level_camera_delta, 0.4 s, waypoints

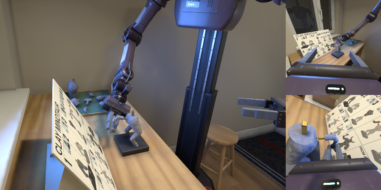R -89 384 631, -7 48 -87, -83 -52 -22, 15. L 300 197 486, -93 11 35, 37 12 92, 110. Base. Camera 474, 3 36 93, 100 -8 0

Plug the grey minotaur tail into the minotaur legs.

R508504503500500500486 L500500500500500500500 B500500500
